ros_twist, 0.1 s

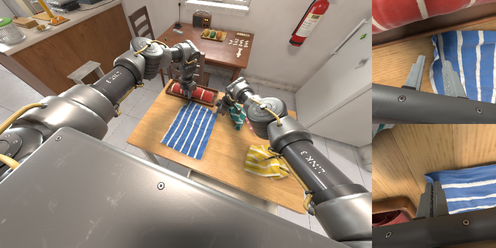R 653 28 867, 3 31 -95, -100 0 -3, 2. L 675 239 933, 4 0 -100, -45 -89 -2, 30. Base. Camera 115 26 1519, 50 20 -84, 37 -93 0

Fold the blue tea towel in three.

right_twist: {linear: {x: 0.000, y: 0.000, z: 0.000}, angular: {x: 0.00, y: 0.00, z: 0.00}}
right_gripper: {position: 0.000}
left_twist: {linear: {x: 0.020, y: -0.005, z: -0.017}, angular: {x: -0.04, y: -0.04, z: 0.61}}
left_gripper: {position: 0.027}
cmd_vel: {linear: {x: 0.000, y: 0.000}, angular: {z: 0.00}}
